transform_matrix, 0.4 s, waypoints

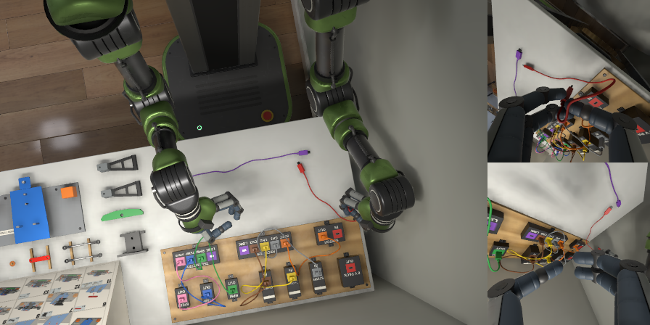R 501 -48 156, 23 66 -71, -74 59 31, 14, tips 0 -16 130, 12 14 130, -12 14 130. L 527 241 93, -17 -37 -91, 85 42 -33, 0, tips 0 4 127, 12 -12 134, -12 1 127. Base. Camera 461 -22 1401, -7 2 -100, 18 98 0
right matrix: -0.630 -0.742 0.230 0.501 -0.456 0.593 0.664 -0.048 -0.628 0.314 -0.712 0.156; gripper: 0.014; thumb: 0.000 -0.016 0.130; index: 0.012 0.014 0.130; middle: -0.012 0.014 0.130
left matrix: -0.506 0.846 -0.171 0.527 0.830 0.422 -0.366 0.241 -0.237 -0.327 -0.915 0.093; gripper: 0.000; thumb: 0.000 0.004 0.127; index: 0.012 -0.012 0.134; middle: -0.012 0.001 0.127
base: 0.000 0.000 0.000

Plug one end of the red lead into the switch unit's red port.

right matrix: -0.630 -0.742 0.229 0.501 -0.456 0.593 0.664 -0.048 -0.628 0.314 -0.712 0.156; thumb: 0.000 -0.017 0.130; index: 0.012 0.015 0.130; middle: -0.012 0.015 0.130
left matrix: -0.505 0.845 -0.174 0.584 0.785 0.367 -0.499 0.216 -0.358 -0.389 -0.849 0.072; thumb: 0.000 -0.012 0.114; index: 0.012 0.011 0.118; middle: -0.012 0.009 0.121
